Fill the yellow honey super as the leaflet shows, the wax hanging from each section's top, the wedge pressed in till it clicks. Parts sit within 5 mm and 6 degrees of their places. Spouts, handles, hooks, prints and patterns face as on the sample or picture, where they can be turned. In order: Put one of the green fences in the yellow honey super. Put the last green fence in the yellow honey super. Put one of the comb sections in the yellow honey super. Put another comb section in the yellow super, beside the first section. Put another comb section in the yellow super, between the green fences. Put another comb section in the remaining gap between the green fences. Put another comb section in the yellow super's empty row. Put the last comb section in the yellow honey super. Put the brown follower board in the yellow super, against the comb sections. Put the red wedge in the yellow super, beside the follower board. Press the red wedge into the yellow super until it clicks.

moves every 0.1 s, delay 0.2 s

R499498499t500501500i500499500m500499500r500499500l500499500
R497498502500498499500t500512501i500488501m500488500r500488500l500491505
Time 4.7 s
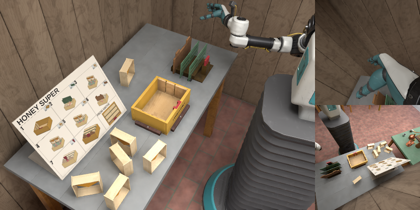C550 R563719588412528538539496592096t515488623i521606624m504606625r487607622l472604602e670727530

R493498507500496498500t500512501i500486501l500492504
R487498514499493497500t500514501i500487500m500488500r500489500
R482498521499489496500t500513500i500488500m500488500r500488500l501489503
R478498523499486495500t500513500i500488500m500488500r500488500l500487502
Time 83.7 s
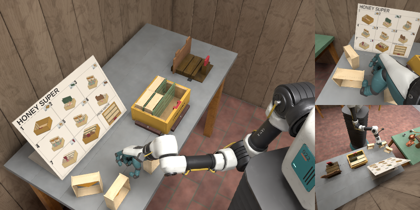C550 R472763388466587465427499569029t516517607i516577608m507543574r490540566l479539560e584747396

R469498494500515500500
R465498493500517500500
R463498493501519500500
R463498492500519500500
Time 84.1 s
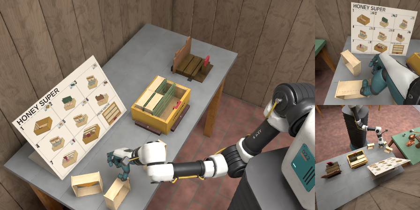C550 R461763387460587471440499580029t516517607i516577608m507543574r490540566l479539560e575744388

R463497492500519500500
R464497493500518500500
R469498494500515500500
R475498495500513500500
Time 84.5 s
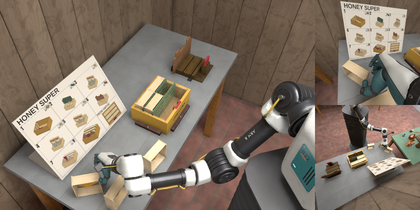C550 R445763384455587482463500593029t516517607i516577608m507543574r490540566l479539560e558735379

R483500496500509500500
R489500497500506500500
R495501499500503500500
hold
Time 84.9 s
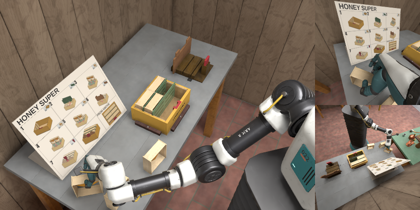C550 R435764383453587489478500598029t516517607i516577608m507543574r490540566l479539560e545724374

hold
R502498499
hold
hold
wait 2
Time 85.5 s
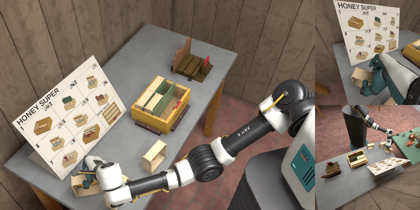C550 R434764383452587490480500598029t516517607i516577608m507543574r490540566l479539560e543721373

hold
R502498500
hold
hold
R502497500
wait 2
R501504499
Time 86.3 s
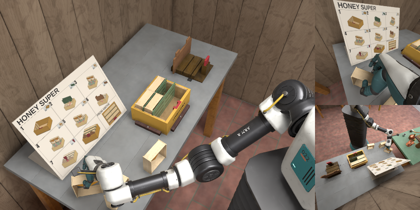C550 R435764383452587490480500598029t516517607i516577608m507543574r490540566l479539560e543722373

R502509498
R502512498
R502510498
R501506499
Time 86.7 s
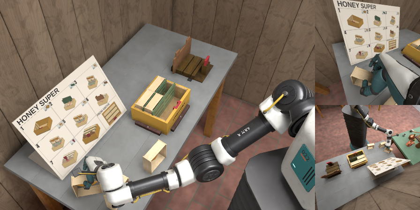C550 R435766383453587490480500598029t516517607i516577608m507543574r490540566l479539560e543722373

hold
hold
Rt500506500i500494500
Rt501513499i501488500
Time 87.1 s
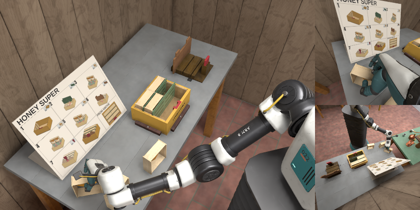C550 R435769383452587490480500598029t516517607i516577608m507543574r490540566l479539560e543722373

Ri501488500
Ri501495500
Rt500497499i501498498l500500499
Rt500500498i501495497m500500498r500500498l501501498
